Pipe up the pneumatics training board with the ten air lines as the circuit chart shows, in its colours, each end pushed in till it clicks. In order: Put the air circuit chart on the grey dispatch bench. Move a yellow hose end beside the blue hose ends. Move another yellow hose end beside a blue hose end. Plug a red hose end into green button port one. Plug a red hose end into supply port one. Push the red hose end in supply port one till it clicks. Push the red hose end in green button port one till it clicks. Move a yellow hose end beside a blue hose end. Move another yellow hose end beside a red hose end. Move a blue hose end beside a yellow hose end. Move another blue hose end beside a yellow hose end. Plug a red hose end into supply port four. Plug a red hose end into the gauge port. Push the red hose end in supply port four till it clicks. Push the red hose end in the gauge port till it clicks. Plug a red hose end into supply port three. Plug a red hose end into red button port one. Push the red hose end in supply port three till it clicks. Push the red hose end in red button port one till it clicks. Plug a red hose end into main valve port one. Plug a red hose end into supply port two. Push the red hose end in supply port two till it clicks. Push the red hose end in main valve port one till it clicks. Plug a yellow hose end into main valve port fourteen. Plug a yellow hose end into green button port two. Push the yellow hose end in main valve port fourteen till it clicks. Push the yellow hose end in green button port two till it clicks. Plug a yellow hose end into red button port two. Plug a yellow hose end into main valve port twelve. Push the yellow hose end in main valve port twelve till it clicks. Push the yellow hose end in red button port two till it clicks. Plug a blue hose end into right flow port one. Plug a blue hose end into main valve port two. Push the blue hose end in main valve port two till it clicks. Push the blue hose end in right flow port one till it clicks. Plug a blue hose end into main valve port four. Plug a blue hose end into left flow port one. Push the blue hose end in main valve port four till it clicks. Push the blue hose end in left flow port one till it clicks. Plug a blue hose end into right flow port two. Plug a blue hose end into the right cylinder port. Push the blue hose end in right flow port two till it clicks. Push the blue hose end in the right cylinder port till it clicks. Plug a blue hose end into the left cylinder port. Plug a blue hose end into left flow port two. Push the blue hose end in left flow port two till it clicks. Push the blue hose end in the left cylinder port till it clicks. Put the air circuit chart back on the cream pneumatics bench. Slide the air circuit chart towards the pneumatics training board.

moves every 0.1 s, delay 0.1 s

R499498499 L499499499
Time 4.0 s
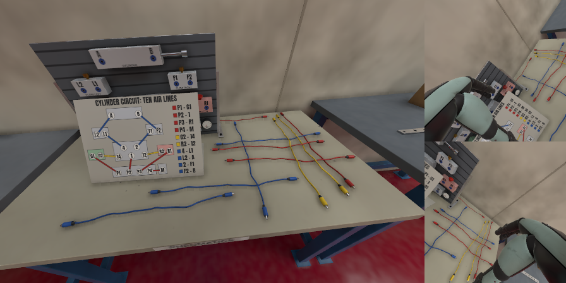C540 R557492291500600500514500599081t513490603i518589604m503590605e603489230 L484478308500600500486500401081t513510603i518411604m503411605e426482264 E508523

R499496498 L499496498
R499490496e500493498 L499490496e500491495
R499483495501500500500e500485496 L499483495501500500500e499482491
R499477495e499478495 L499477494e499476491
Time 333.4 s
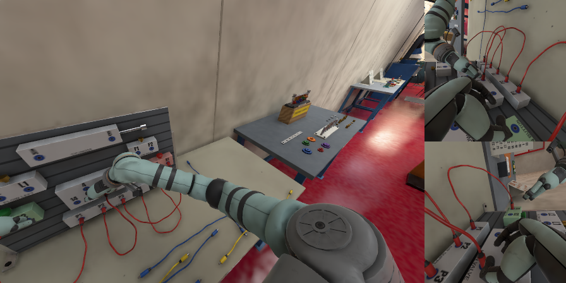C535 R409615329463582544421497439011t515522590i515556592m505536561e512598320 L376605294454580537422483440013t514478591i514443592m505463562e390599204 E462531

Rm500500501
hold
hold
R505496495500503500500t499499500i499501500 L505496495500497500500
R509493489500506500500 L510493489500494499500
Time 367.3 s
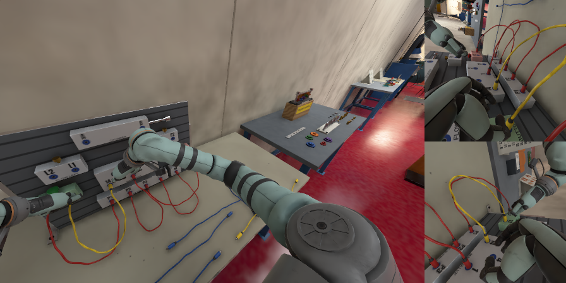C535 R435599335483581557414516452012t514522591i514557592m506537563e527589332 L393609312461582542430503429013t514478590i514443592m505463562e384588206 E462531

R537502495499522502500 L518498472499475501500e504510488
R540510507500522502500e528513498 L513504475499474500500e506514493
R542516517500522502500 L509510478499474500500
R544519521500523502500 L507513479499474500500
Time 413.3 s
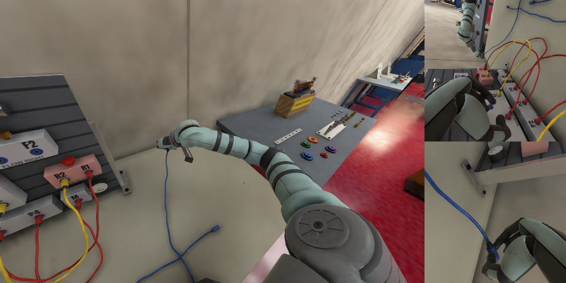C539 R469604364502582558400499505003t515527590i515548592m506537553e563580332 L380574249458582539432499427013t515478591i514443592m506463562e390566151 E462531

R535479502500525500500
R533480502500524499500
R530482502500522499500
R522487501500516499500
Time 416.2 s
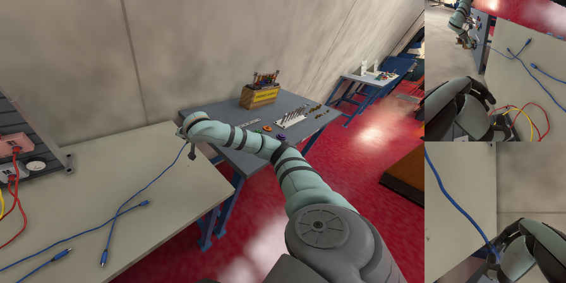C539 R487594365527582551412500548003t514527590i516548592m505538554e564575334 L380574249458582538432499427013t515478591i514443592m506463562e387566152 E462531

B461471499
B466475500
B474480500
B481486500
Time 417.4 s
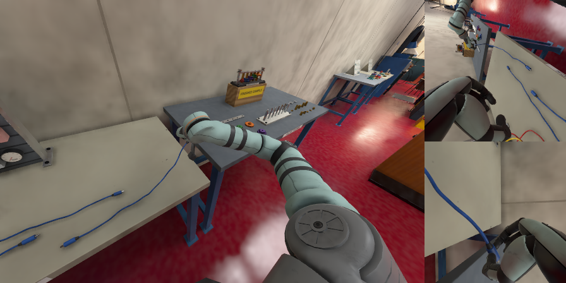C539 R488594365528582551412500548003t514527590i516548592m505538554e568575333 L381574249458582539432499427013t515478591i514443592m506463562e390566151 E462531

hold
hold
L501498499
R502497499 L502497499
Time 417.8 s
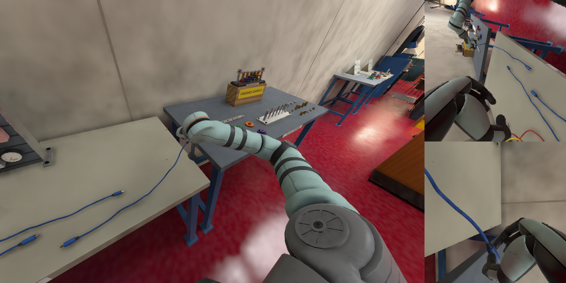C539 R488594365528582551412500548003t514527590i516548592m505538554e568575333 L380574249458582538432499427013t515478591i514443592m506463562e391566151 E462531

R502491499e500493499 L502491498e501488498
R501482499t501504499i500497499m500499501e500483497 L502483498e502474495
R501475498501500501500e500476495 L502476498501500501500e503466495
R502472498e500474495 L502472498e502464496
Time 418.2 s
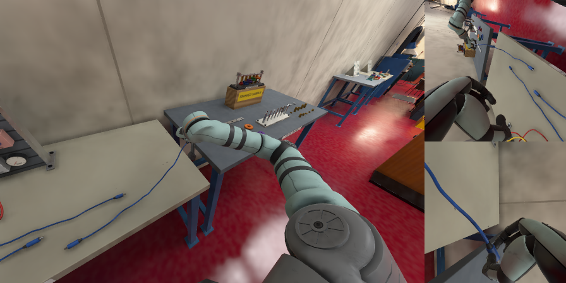C538 R486593367527581551412499548003t515527590i515549592m506537555e566574334 L379574251457582539432499427013t515478591i514443592m506463562e390562151 E462531

R502473499e499476496 L501473499e501466498
R500479500e498480496 L500478500e501472499
R500481501e498481496 L500481500e501475499
R501482500e499482496 L501481500e501476499
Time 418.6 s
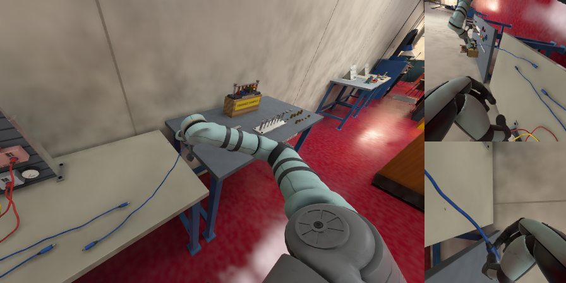C536 R482593372527581551412499548003t515527591i515549592m506537555e563574337 L375574255457582539432499427013t515478591i514443592m506463562e387559154 E462531

R501484499e499484496 L501483499e501479500
R501485499500500500500e498485496 L501485499e501480500
R501488500e498487495 L501488500499500500500e501481500
R501496500499500500500e499493496 L501495500e500489501
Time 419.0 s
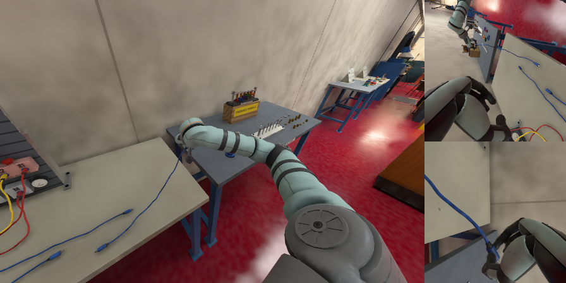C535 R479596375527581551412499548003t515527591i515549592m506537555e560576339 L373576258457582538432499427013t515478591i514443592m506463562e386559157 E462531

L501499500500500499500e500498500
Le500500500
hold
hold
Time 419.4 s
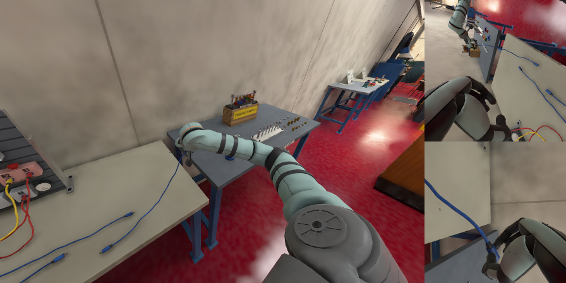C535 R479599376527582551412500548003t515527591i515549592m506537555e559578339 L372579259458582538432499427013t515478591i514443592m506463562e385560158 E462531

hold
hold
hold
hold
L504502502500496500500
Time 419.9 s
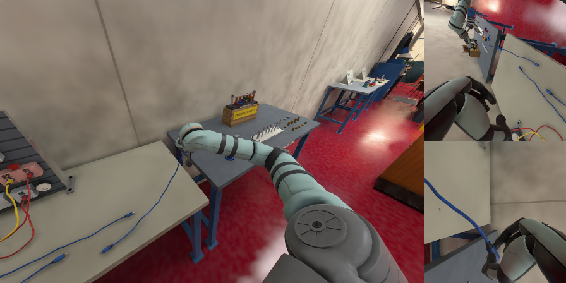C535 R479599376527582551412500548003t515527591i515549592m506537555e560577339 L372579259458582538432499427013t515478591i514443592m506463562e385560158 E462531

L507507507500492501500
L513514512500487501500
R501498500 L518520517500482500500
L522525521500478500500e488514525
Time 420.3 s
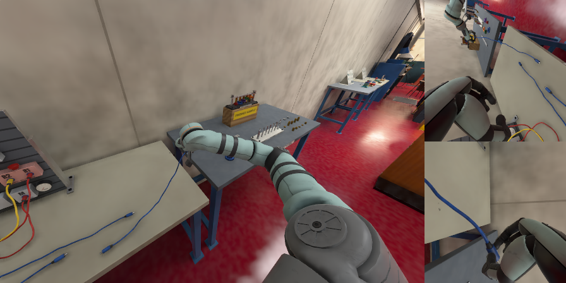C535 R479599376527582551412500548003t515527591i515549592m506537555e560577339 L375583262453582532441499419013t515478591i514443592m506463562e385558159 E462531

L523527523501476500500e486532536
L523528525501475500500e488542548
L523527525501475501500
L524526524501475501500
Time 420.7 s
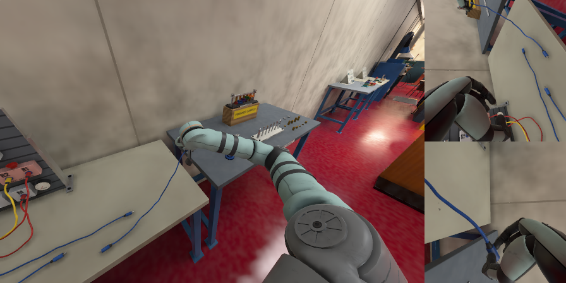C535 R479598375527582551412500548003t515527591i515549592m506537555e560577338 L385597272445582511478499402013t515478591i514443592m506463562e379573180 E462531

L524527524501475501500
L524527525501475501500
L523528525500475501500
L522529524500475501500
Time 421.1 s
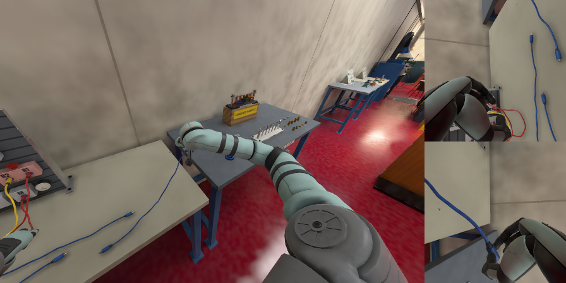C535 R479598375527582551412500548003t515527591i515549592m506537555e559577338 L394609283444582491516500401013t515478591i514443592m506463562e384590206 E462531

L522530523500477501500
L521533521500480501500
L520537519500483500500
L518542517501487500500
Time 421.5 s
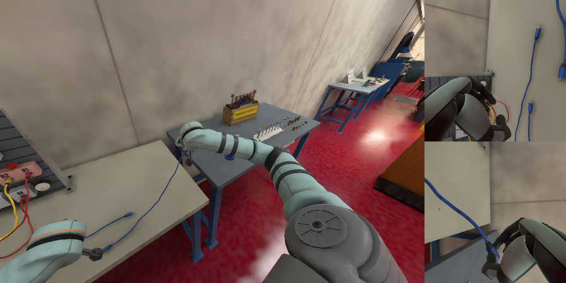C535 R479598375527582551412500548003t515527591i515549592m506537555e559577338 L403624292450582472548500412013t515478591i514443592m506463562e400604223 E462531

L516545515501491501500
L513543513500493500500e518505518
L512538512500494500500e515502517
L509528509501495500500e513501513
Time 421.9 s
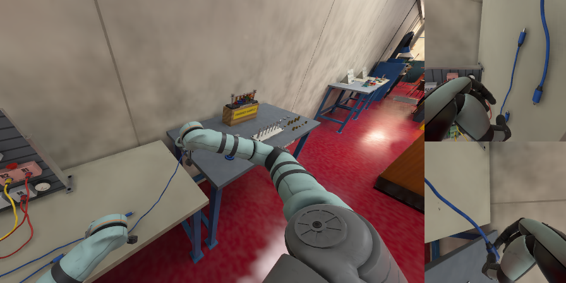C535 R479598375527582551412500548003t515527591i515549592m506537555e559577338 L409643299454581465560500420013t515478591i514443592m506463562e409608231 E462531

L506518504501497499500e508501508
L503508501
hold
hold
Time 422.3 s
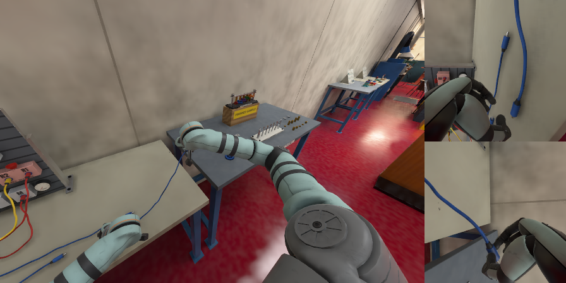C535 R479598375527582551412500548003t515527591i515549592m506537555e559577338 L412650301455582464563500423013t515478591i514443592m506463562e411608233 E462531

L500499498500500500500
hold
L500499499
L500502499500499500500
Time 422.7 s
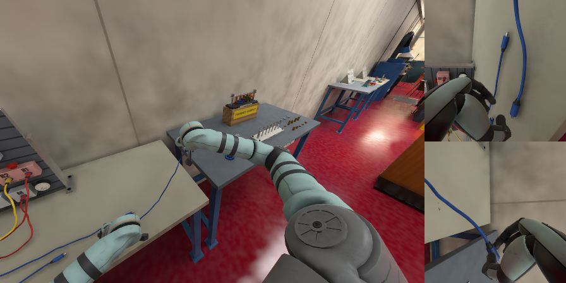C535 R479598375527582551412500548003t515527591i515549592m506537555e559577338 L412650301455582463563500423013t515478591i514443592m506463562e411608233 E462531

L499506498500498500500
L499511497500497500500
L499515498500496500500
L499514498
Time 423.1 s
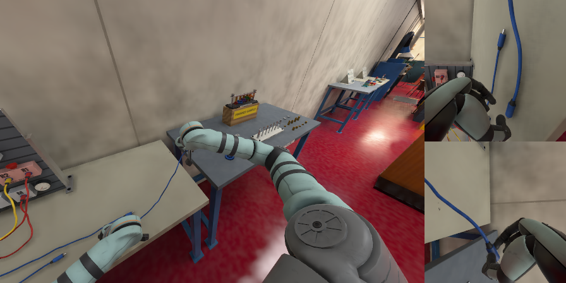C535 R479598375527582551412500548003t515527591i515549592m506537555e559577338 L411654301456582462566500424013t515478591i514443592m506463562e413609233 E462531

L500510498501499500500
L500507498
L500504499
L500501499
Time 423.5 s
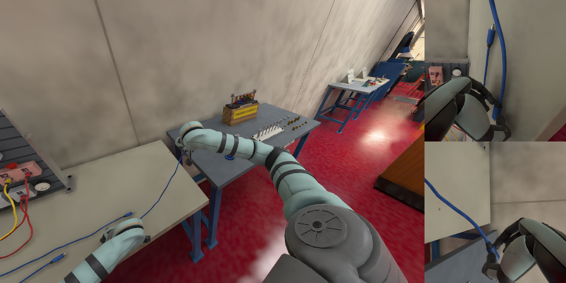C535 R479598375527582551412500548003t515527591i515549592m506537555e559577338 L411659301457582461568500426013t514478590i514443592m506463562e414609234 E462531

L500501498500500499500
hold
hold
Lt501501500
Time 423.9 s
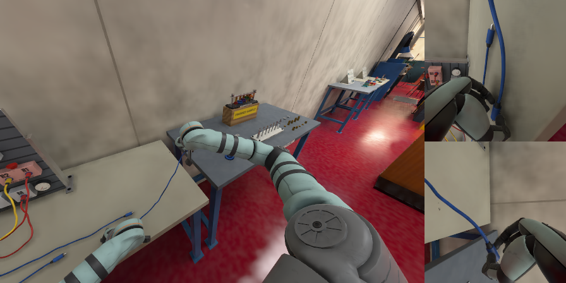C535 R479598375527582551412499548003t515527591i515549592m506537555e559577338 L411659301458582461568500426013t514478590i514443591m506463562e414609234 E462531

Lt501498500i500503500
L500500499t501495500i501505500
L500499499
Li501504500
L500499498i500504500
Li500504500
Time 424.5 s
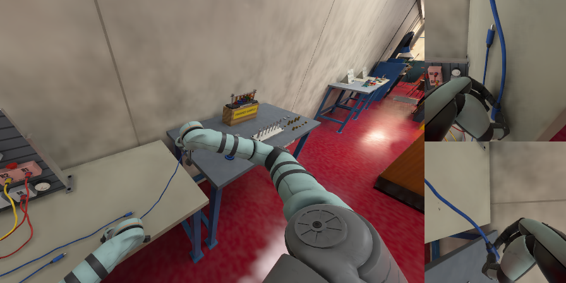C535 R479598375527582551412500548003t515527591i515549592m506537555e559577338 L411659301458582461568500426006t514474590i515447591m506463562e414609234 E462531

Lt500499501i500504501
Lt500503500i500500501
Lt500499499i500502499
Lt501496497i501504497m500500497
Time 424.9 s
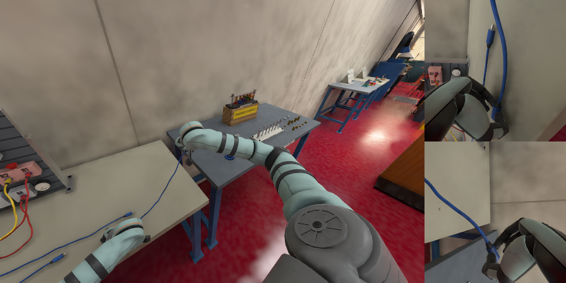C535 R479598375527582551412499548003t515527591i515549592m506537555e559577338 L411659301458582461568500426005t514474590i515450591m506463562e414609234 E462531

L500498498t501492497i501507497
L500494498t501495498i501505498
R499498497500499499500 L499489498500502500500t500498500i500503499m500500497
R496498492500496499500 L497482497500506500500e488493496
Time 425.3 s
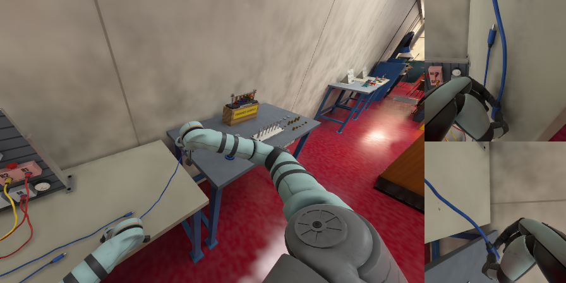C535 R479598375527582551412500547003t515527591i515549592m506537555e559577338 L411657301457582462567500425003t515472590i515451591m506463559e413609233 E462531

R493497487500494499500 L495476495499510499500m500500497e480490492
R489497481499490498500t500503498 L492470493499515498500m500500497e472485487
R485497477498487497500 L490466491498520497500t500497499e465479483
R483496474498485497500 L488463490498523497500t500496498i501504498m500500498e462472481
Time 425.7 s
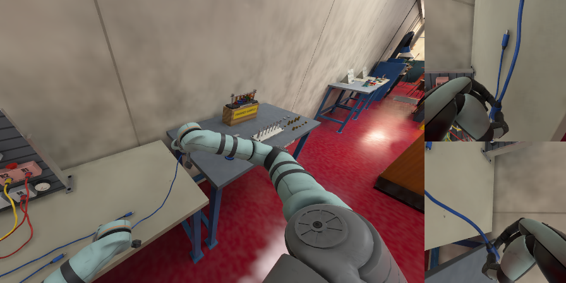C535 R474597368522582553406503534003t515527590i515549592m506537555e557577338 L408645299452583471548497412003t515473590i515451591m506463555e401603227 E462531

R482497472498484497500 L488463489498524497500t500495498i501505498m500499498e463468479
R482497472498484497500i501496498 L488463489497524498500
R483497472498484497500 L487463490497525498500t501494498i501506497
R483497472498484497500 L487462490497525498500
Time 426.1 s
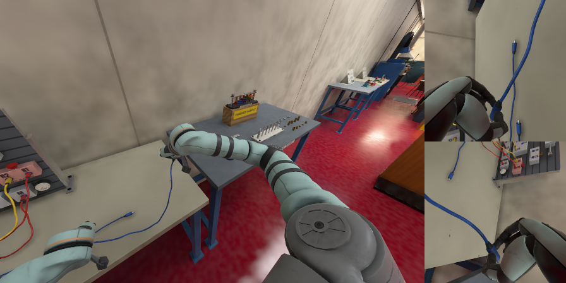C535 R466597356513582555401509510003t515527590i515548592m506537555e553576339 L402629295446583487512493401003t514472590i515452591m506462553e386588216 E462531

R483496473498484497500 L488462490496525498500t501493497i501507497
R483497473498484497500 L487462490496525498500
R483497473498484497500 L487462490496525498500
R483497473498484497500 L487462490497525499500
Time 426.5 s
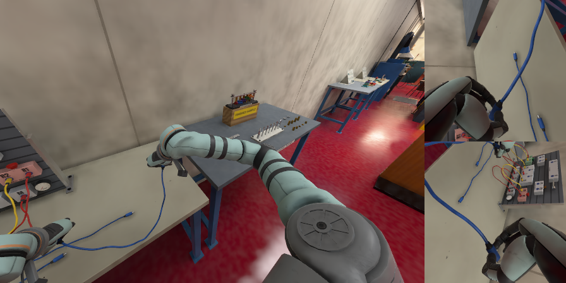C535 R458596345503583555402514485003t515527590i516548592m506537555e547576340 L397614291446584503474487404002t515472590i515452591m506462553e378572204 E462531

R483496473498484497500 L487463490497524499500
R485497475498485497500 L488465491497523499500
R487497478498487498500 L490468493497521499500
R490497484499491499500 L492475495498515500500
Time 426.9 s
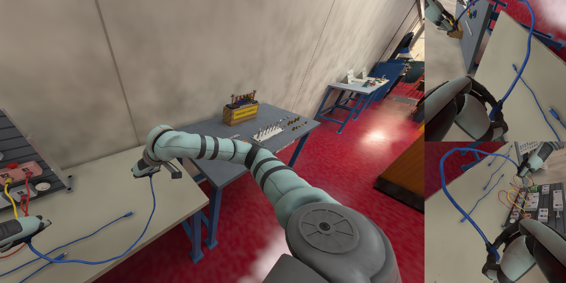C535 R450595334495585553409517463003t515527590i516548592m506537555e539575340 L392599288450585518443483420002t515472590i515452591m506462553e376559194 E462531

R494498490499494499500e491504498 L495483497499509500500
L498492498499504500500t501494498i501506497
R501499498 Lt501496499i501503499
Lt500497499
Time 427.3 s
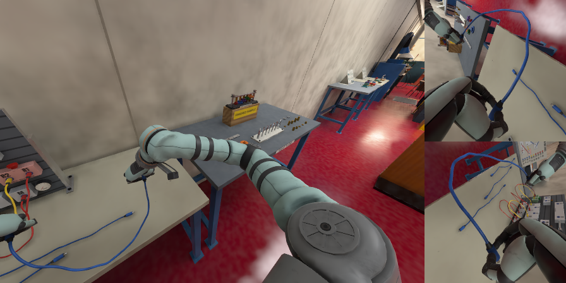C535 R448595331493585552411518458003t515527590i516548592m506537555e537576340 L390595287452585521436482425002t515472590i515452591m506462553e376557192 E462531

L502498500500500499500m500500501
hold
L501498499
hold
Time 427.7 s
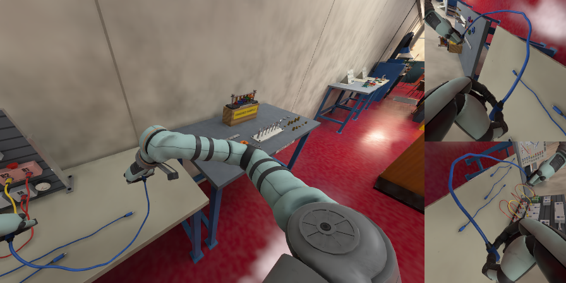C535 R448595331493585552411518458003t515527590i516548592m506537555e537576340 L391595287453586521436483425003t514472590i516452592m506462554e376557192 E462531

hold
B501501500
B504505500
B510512500
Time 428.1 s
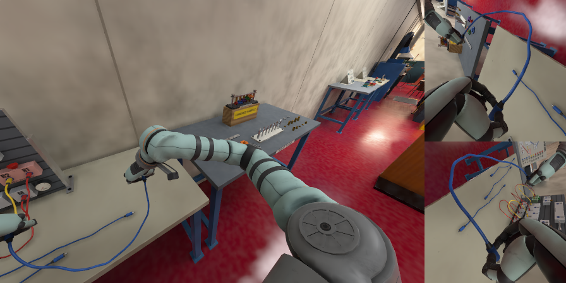C535 R448595331492585552411518458003t515527590i516548592m506537555e537576340 L390595287452585521436483425002t514472590i516452592m506462554e375557192 E462531

B516520500
B522527500
B527533499
B532539499
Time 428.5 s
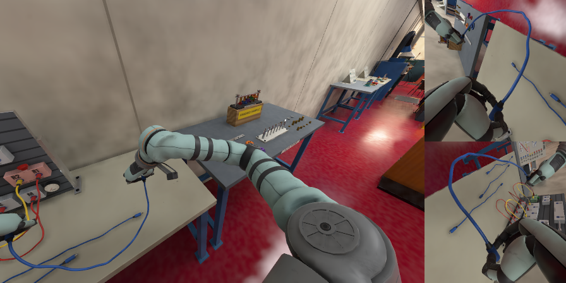C535 R447595331492585552411518458003t515527590i516548592m506537555e535576340 L390595288452586521436483425003t514472590i516452592m506462554e374557193 E462531

B536544500
B539548500
B541550499
B543552499
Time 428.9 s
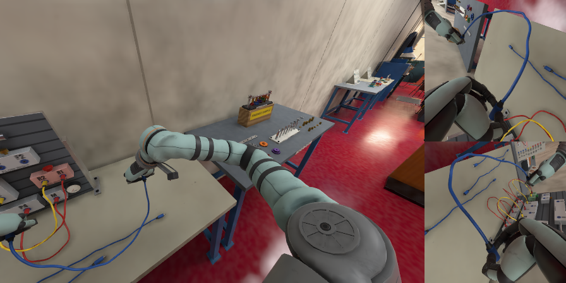C535 R448595331493585552411518458003t515527590i516548592m506537555e536576340 L390595287452586521436483425003t514473590i516452592m506462554e375557193 E462531

R500498499 B543553500
B542551500
B541549499
Lt502496498i500503498m500501501 B538546499
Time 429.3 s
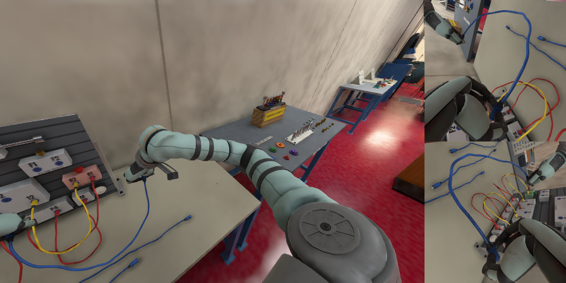C535 R448595331493585552411518458003t515527590i516548592m506537555e538576340 L391596287453586521436483425003t514473590i516452592m506462554e376557192 E462531

B534542499
B530537500
B525531500
B520524500
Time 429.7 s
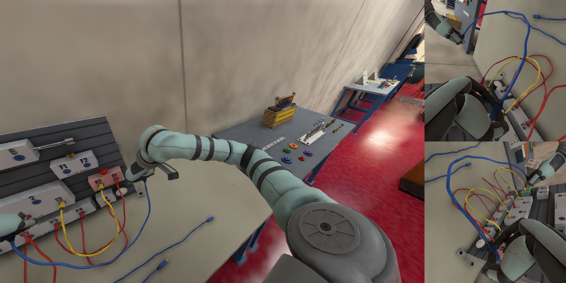C535 R449595331493585552411518458003t515527590i516548592m506537555e539576340 L391596287453586521436483425003t516473590i515451592m506463555e377556192 E462531

B514517500
B507510500
hold
hold
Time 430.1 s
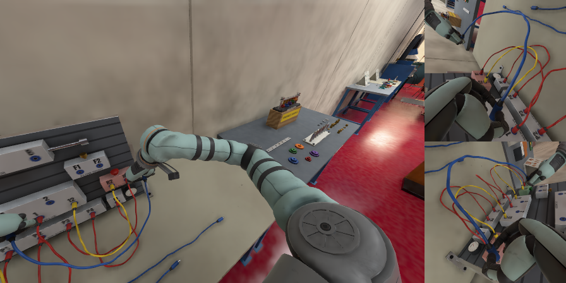C535 R449595331493585552411518458003t515527590i516548592m506537555e539576339 L392595287453586521436483425003t516473590i515451592m506463555e377556192 E462531

L503498500500500501500
hold
L498500500
hold
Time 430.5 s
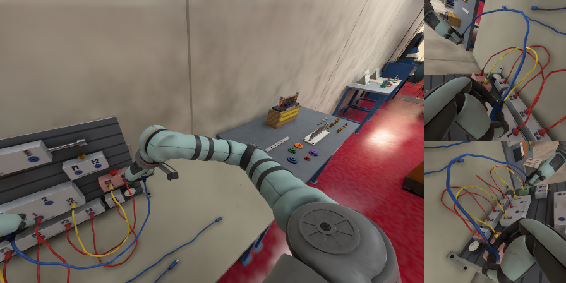C535 R448595331493585552411518458003t515527590i516548592m506537555e536576340 L390595287452585521436482425003t516473590i515451592m506463555e375557193 E462531

hold
hold
hold
Lt500497499
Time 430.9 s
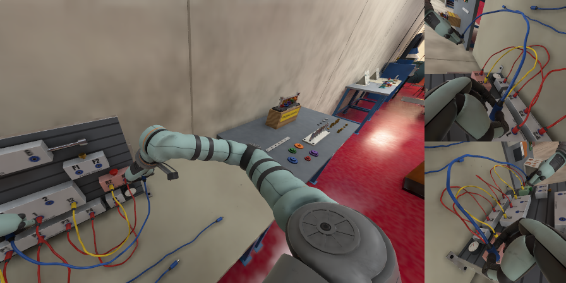C535 R448595331493585552411518458003t515527590i516548592m506537555e537576340 L390595287452585521436482425003t516473590i515451592m506463555e375557192 E462531

Le500509502
Le501525503
Le504540507
Lt500496499i501504498e507546510
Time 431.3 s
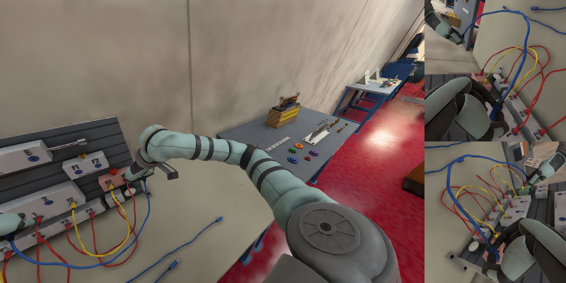C535 R448595331493585552411518458003t515527590i516548592m506537555e537576340 L391595287452585521436483425003t515473590i515451592m506463555e376566194 E462531

Lt500495498i501505497m500499499e511548514
Lt500494498i501506497e515548517
L502498500e519547521
Lt500493497i501507497m500500499e523546525
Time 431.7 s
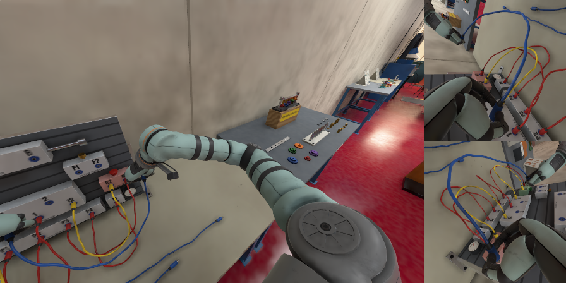C535 R448595331493585552411518458003t515527590i516548592m506537555e537576340 L390595287453586521436483425003t515472590i515452591m506462554e382587200 E462531

Lt500492497i501507496e527542528
L501499500t501492497e525532525
Le514515514
hold
